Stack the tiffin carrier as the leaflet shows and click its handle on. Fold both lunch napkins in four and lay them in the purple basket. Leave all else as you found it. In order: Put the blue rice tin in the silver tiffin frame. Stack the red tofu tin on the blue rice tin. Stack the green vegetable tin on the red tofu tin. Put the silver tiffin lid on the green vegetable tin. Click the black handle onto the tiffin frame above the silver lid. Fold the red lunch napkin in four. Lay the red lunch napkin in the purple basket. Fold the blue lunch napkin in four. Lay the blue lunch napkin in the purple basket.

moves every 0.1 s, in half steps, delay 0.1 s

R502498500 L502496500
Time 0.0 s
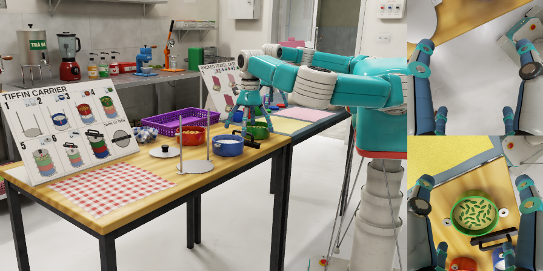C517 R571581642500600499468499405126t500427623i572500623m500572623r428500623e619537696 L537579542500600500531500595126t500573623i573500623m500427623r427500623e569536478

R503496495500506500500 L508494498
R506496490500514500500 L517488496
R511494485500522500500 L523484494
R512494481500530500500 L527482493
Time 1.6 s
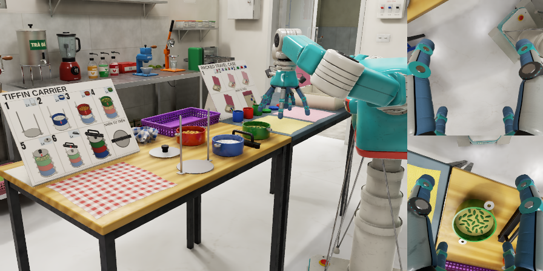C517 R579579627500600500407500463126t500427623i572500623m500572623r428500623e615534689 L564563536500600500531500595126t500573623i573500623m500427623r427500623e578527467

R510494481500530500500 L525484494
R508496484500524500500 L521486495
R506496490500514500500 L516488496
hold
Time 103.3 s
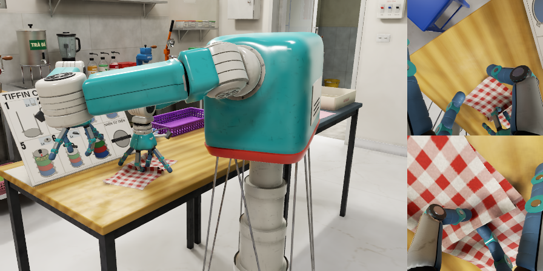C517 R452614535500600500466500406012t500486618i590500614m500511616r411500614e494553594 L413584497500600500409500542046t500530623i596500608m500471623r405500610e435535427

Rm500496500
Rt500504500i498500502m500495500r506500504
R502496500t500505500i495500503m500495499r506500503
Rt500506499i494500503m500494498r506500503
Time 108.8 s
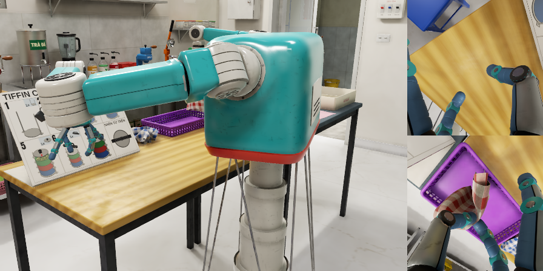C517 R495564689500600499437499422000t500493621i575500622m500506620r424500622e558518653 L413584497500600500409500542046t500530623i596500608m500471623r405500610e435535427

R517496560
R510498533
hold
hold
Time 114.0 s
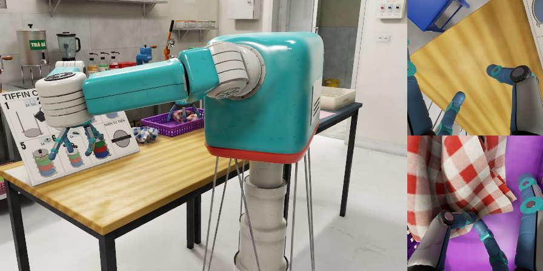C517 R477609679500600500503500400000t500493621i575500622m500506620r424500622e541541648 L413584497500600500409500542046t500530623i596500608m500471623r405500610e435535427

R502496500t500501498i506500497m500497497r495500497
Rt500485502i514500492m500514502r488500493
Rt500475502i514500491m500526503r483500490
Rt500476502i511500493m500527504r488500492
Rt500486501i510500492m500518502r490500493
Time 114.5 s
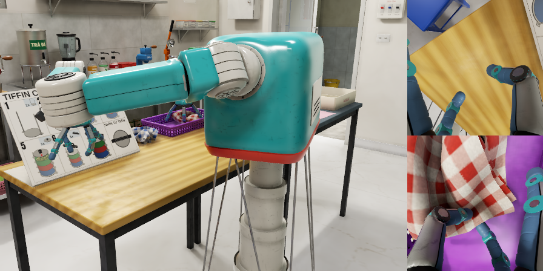C517 R477609679500600500503500400021t500481622i586500616m500515621r414500616e541541648 L413584497500600500409500542046t500530623i596500608m500471623r405500610e435535427

Rr494500495
Ri505500496
hold
hold
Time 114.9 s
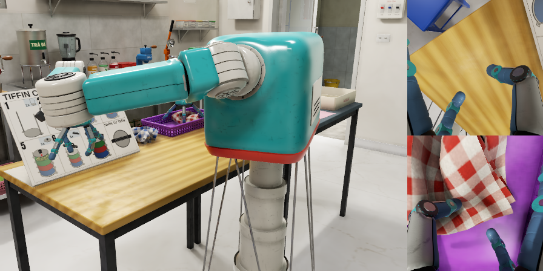C517 R477609679500600500503500400052t500467623i596500609m500533623r404500609e541541648 L413584497500600500409500542046t500530623i596500608m500471623r405500610e435535427

R500494498
R496482499
R491466498e497478503
R490442494
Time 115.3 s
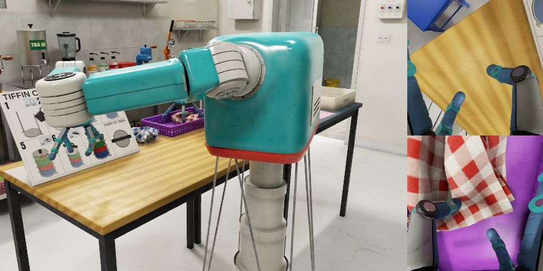C517 R476607679500600500503500400053t500467623i596500608m500533623r404500609e541540648 L413584497500600500409500542046t500530623i596500608m500471623r405500610e435535427

R490424486500502500500
R481426466500508500500
R472442443500514500500
R461466425500520500500
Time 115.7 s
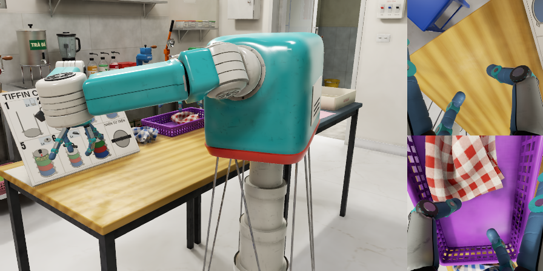C517 R473593674500600500499500400053t500467623i596500608m500533623r404500609e541533649 L413584497500600500409500542046t500530623i596500608m500471623r405500610e435535427

R456488414500524500500
R453496411500526500500
R455498410500526500500
R455498408500526502500
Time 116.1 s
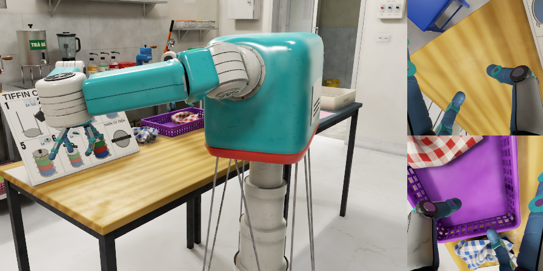C517 R463590655500600500481500402053t500467623i596500608m500533623r404500609e536533647 L413584497500600500409500542046t500530623i596500608m500471623r405500610e435535427

R455498408500528502500e456504480
R455496410500528500500
R453496411500526500500
R453498411500526500500
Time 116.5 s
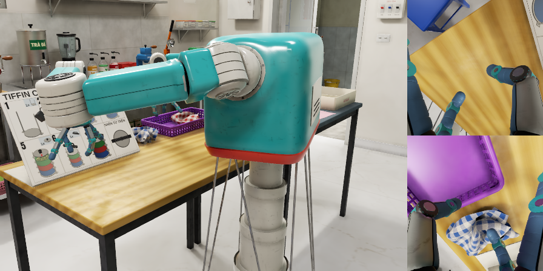C517 R453590635500600501462501408053t500467623i596500608m500533623r404500609e526534643 L413584497500600500409500542046t500530623i596500608m500471623r405500610e435535427

R453496411500528500500
R455496410500528500500
R458496414500524502500
R466498430500520502500
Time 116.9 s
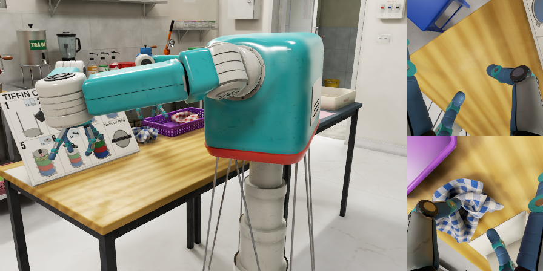C517 R442590615500600500444501417053t500467623i596500608m500533623r404500609e514537634 L413584497500600500409500542046t500530623i596500608m500471623r405500610e435535427

R475498449500514500500
R487498474500508500500
R498496492
hold
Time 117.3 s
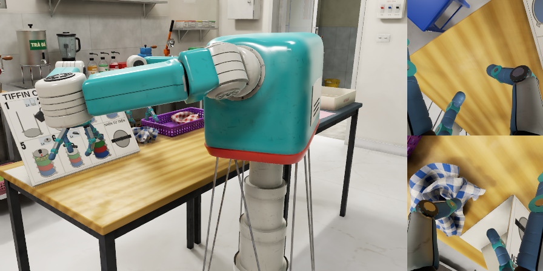C517 R438590606500600501436501423053t500467623i596500608m500533623r404500609e507538627 L413584497500600500409500542046t500530623i596500608m500471623r405500610e435535427

hold
Re500494502
Re499478504
Re499466506
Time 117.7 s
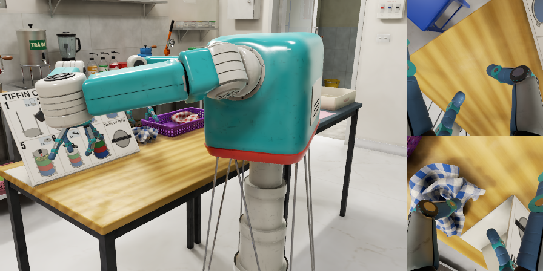C517 R438590606500600501437501423053t500467623i596500608m500533623r404500609e507537627 L413584497500600500409500542046t500530623i596500608m500471623r405500610e435535427

Re497460505
Re497458503
Re496456501
Re493458498
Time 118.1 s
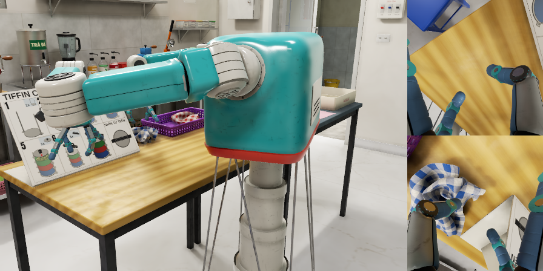C517 R438590606500600501437500423053t500467623i596500608m500533623r404500609e507529628 L413584497500600500409500542046t500530623i596500608m500471623r405500610e435535427

Re497462497
hold
hold
hold
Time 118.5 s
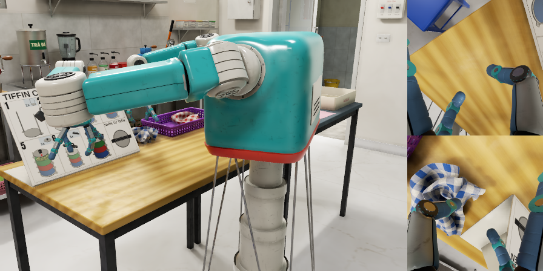C517 R438590606500600500437500423053t500467623i596500608m500533623r404500609e506521628 L413584497500600500409500542046t500530623i596500608m500471623r405500610e435534427

hold
hold
R506518499t500502500m500498500
R510542500t500507498i499500501m500491498r502500502
R514564499t500504499i499500500m500496499r501500500
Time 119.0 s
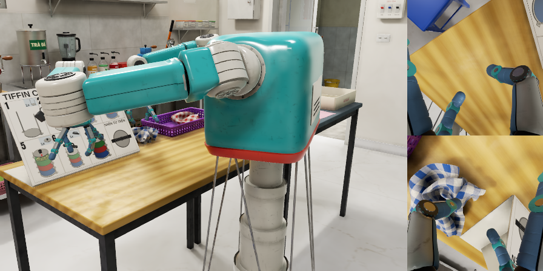C517 R438592606500600501437500423052t500467623i596500608m500533623r404500609e506523628 L413584497500600500409500542046t500530623i596500608m500471623r405500610e435534427

R514576499t500499500m500501500r500500499
R512570497i501500499m500504501r499500499
R508556498i503500497e499528494
R504540499i503500497e499520494
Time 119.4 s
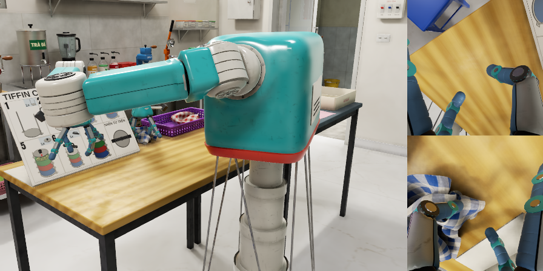C517 R441607606500600500437500423047t500469623i593500611m500530622r405500609e506531628 L413584497500600500409500542046t500530623i596500608m500471623r405500610e435534427

R502528500i503500497e499516494
R500514500
hold
R502502501m500501501
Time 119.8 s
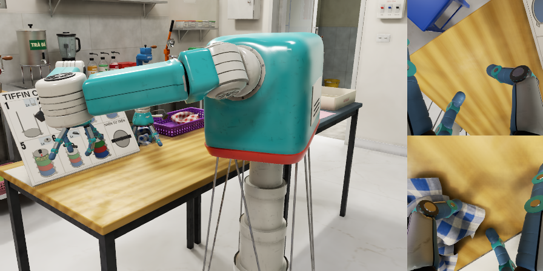C517 R441614606500600500437500423049t500468623i593500611m500531622r404500608e506534626 L413584497500600500409500542046t500530623i596500608m500471623r405500610e435535427

hold
Rt500503500i503500497m500498501
Rt500504501m500496501
Rt500504500
Rt500505500m500496500
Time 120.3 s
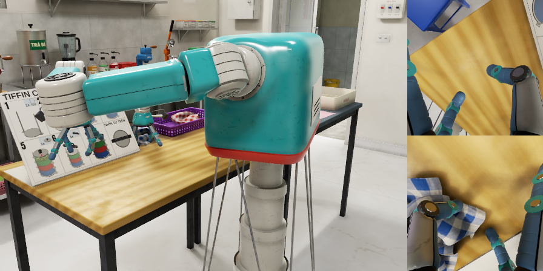C517 R441614606500600500437500423046t500470623i593500611m500530623r404500608e506534626 L413584497500600500409500542046t500530623i596500608m500471623r405500610e435535427

R503502503t500505500i503500497m500495500
Rt500505500m500495500
Rt500505500m500495500
Rt500505500m500495500
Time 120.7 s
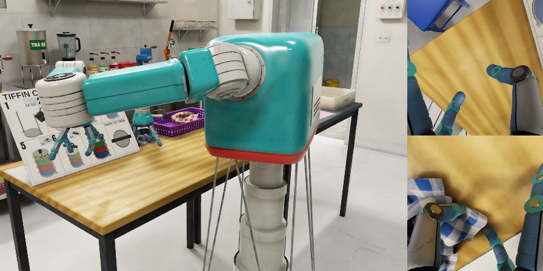C517 R440614606500600500437500423038t500476623i593500611m500527623r404500608e506534626 L413584497500600500409500542046t500530623i596500608m500471623r405500610e435535427

Rt500505500m500495500
Rt500505500m500495500
Rt500505500m500495500
Rt500504500m500495500
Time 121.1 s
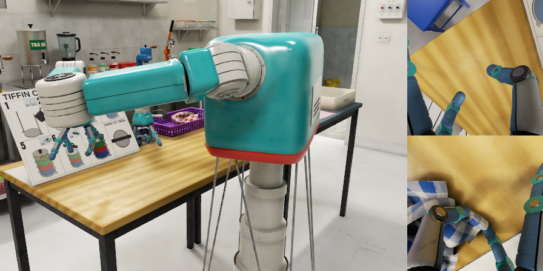C517 R440614606500600500437500423028t500482623i593500612m500523623r404500608e506534626 L413584497500600500409500542046t500530623i596500608m500471623r405500610e435535427

Rt500504500m500495500
Rt500504500m500495500
Rt500504500m500495500
Rt500504500m500495500
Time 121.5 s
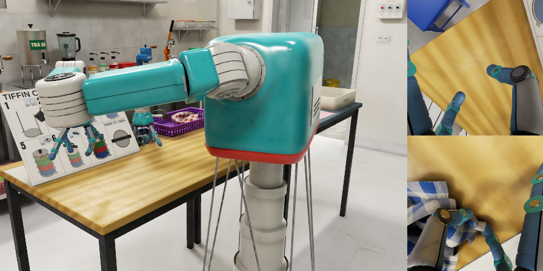C517 R440614606500600500437500423018t500487623i593500612m500518623r404500608e506534626 L413584497500600500409500542046t500530623i596500608m500471623r405500610e435535427

Rt500504500m500495500
Rt500504500m500495500
Rt500504500m500495500
Rt500504500m500495500
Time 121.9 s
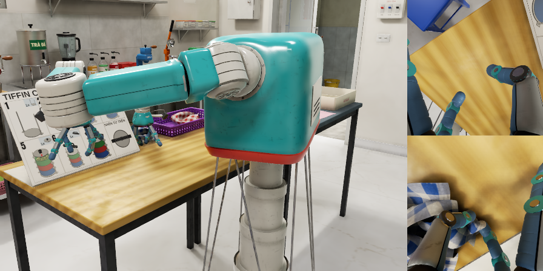C517 R440614606500600500437500423007t500492623i593500612m500513623r404500608e506534626 L413584497500600500409500542046t500530623i596500608m500471623r405500610e435535427

Rt500504500m500495500
Rt500504500m500495500
Rt500505500m500494500
Rt500501499m500493499
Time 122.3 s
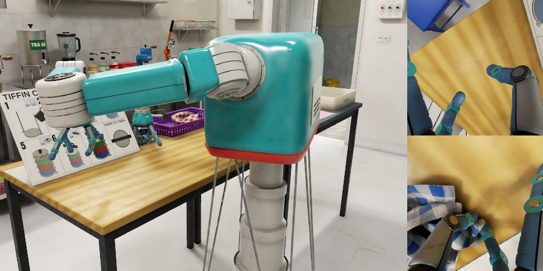C517 R440614606500600500437500423002t500495624i593500612m500510624r404500608e505534626 L413584497500600500409500542046t500530623i596500608m500471623r405500610e435535427

Rt500504498m500494497
Rt500511494i502500498m500485492r503500502
Rt500516491i499500501m500479487r505500504
Rt500517490i496500503m500477485r505500504
Ri495500504r505500504
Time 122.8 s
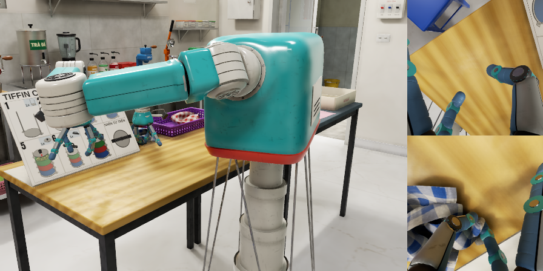C517 R440613606499600500437500423000t500496624i592500612m500509625r406500610e506534626 L413584497500600500409500542046t500530623i596500608m500471623r405500610e435535427

Ri495500503r505500504
Ri495500503r506500504
Rr506500504
Ri494500503r506500504
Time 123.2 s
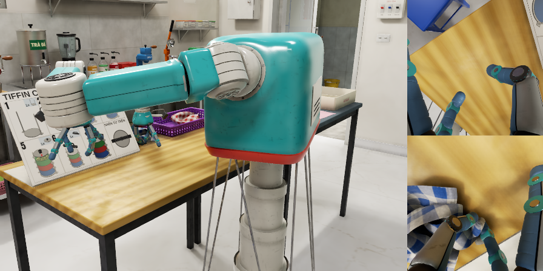C517 R440613606499600500437500423000t500496624i586500617m500509625r412500615e506534626 L413584497500600500409500542046t500530623i596500608m500471623r405500610e435535427

Ri494500503r506500503
Ri494500503r506500503
Ri494500503r506500503
hold
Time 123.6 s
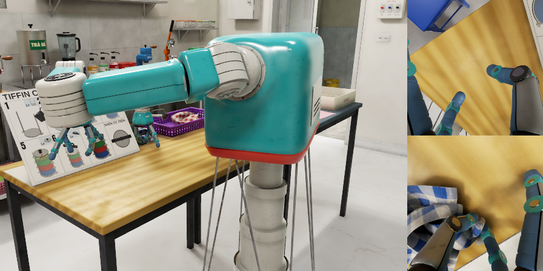C517 R440613606499600500437500423000t500496624i580500620m500509625r419500619e506534626 L413584497500600500409500542046t500530623i596500608m500471623r405500610e435535427

Rr504500502
hold
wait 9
R506502501
R511488495
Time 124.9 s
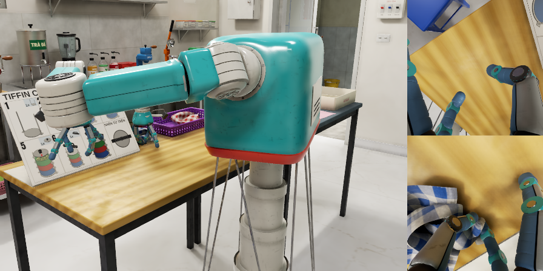C517 R440613606499600500437500423000t500496624i576500622m500509625r424500621e506534626 L413584497500600500409500542046t500530623i596500608m500471623r405500610e435535427

R519474487
R538476470
R560488452
R570498443
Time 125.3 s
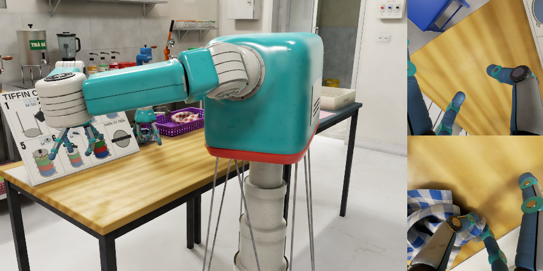C517 R445610603500600501437500423000t500496624i576500622m500509625r424500621e508532629 L413584497500600500409500542046t500530623i596500608m500471623r405500610e435535427

R570500441e516488517
R570498441
R570498441
R570500443
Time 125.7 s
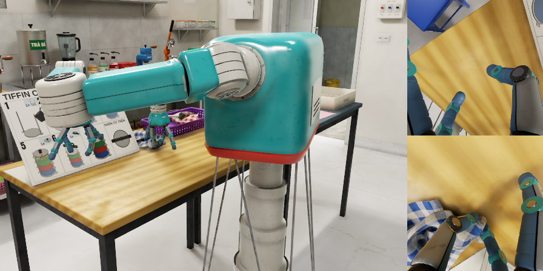C517 R460610590500600500437500423000t500496624i576500622m500509625r424500621e512529633 L413584497500600500409500542046t500530623i596500608m500471623r405500610e435535427

R568498440
R557498432500500500500
R541498424
R507498422
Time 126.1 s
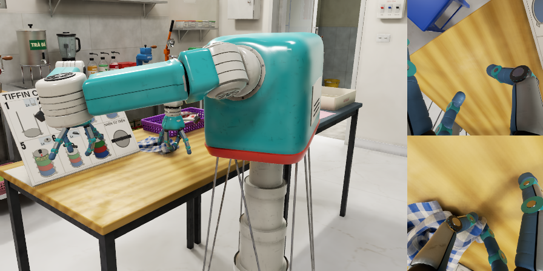C517 R474611577500600500437500423000t500496624i576500622m500509625r424500621e512531633 L413584497500600500409500542046t500530623i596500608m500471623r405500610e435535427

R473498424e446510441
R453498425
R447496427
R445496429
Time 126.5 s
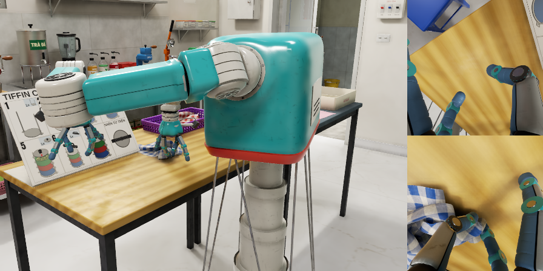C517 R471611560500600500436501423000t500496624i576500622m500509625r424500621e501533621 L413584497500600500409500542046t500530623i596500608m500471623r405500610e435535427

R446498431
R445498429
R447496429
R464496429
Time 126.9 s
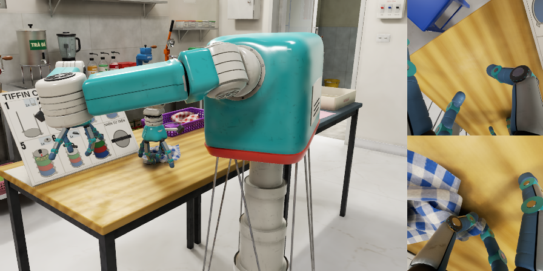C517 R459611545501600500437501423000t500496624i576500622m500509625r424500621e492536605 L413584497500600500409500542046t500530623i596500608m500471623r405500610e435535427

R487496431
R531498451e491496471
R570498474e502494510
R588498489499500502500e506498523
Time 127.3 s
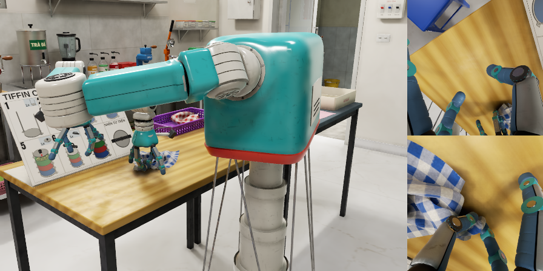C517 R456611531501600500437501423000t500497624i576500622m500509625r424500621e488537593 L413584497500600500409500542046t500530623i596500608m500471623r405500610e435535427

R591498494e508506525
R593498492e506506517
R589498492
R577498493
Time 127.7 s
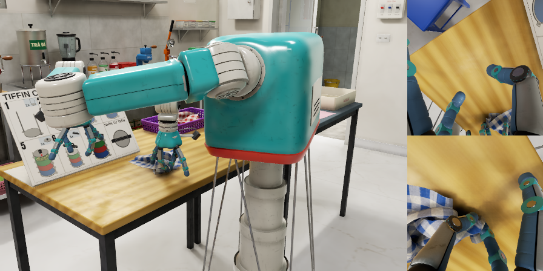C517 R476611529499600500437499423000t500497624i576500622m500509625r424500621e490537597 L413584497500600500409500542046t500530623i596500608m500471623r405500610e435535427

R560498493
R534498496
hold
R502498500
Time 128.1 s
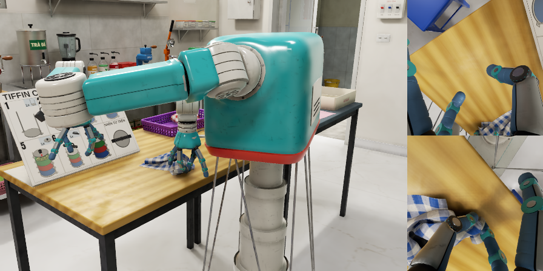C517 R488611528500600500437500423000t500497624i576500622m500509625r424500621e490539598 L413584497500600500409500542046t500530623i596500608m500471623r405500610e435535427

R502498500
Lt500496500m500504500r498500498
Rt500508494i505500497m500485490r495500498 Lt500495500m500505500
Rt500493498i512500494m500500496r489500494 Lt500495500
Rt500483499i516500491m500511498r483500489 Lt500495500m500505500
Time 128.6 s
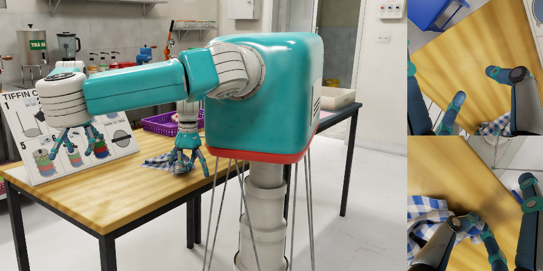C517 R489611528500600500437500423000t500496624i576500621m500509624r423500621e490539598 L413584497500600500409500542040t500527623i596500608m500473623r406500610e435535427

Rt500481500i514500491m500514500 Lt500498499m500503499r498500498
Ri510500492r490500493 Lt500493498i498500502m500510497r500500499
Rt500495500m500506501 Lt500498499i500500501m500502499r498500498
Rr497500497 Lt500494498i498500502m500508497r499500499
